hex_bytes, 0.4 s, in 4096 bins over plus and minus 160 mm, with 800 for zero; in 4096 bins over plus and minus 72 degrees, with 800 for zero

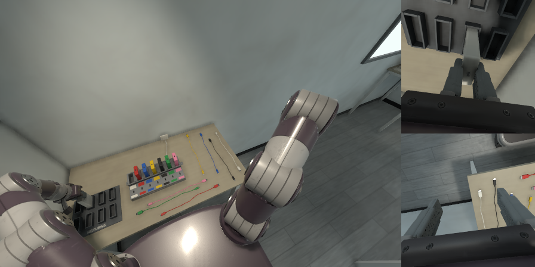R 342 653 390, 0 100 0, -92 0 -39, 94. L -635 812 267, -10 97 21, -92 -1 -40, 22. Base. Camera 919, 0 75 66, 100 0 0

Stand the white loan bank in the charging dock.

8058027FE80080080000073168B58B800800800FFF800800800
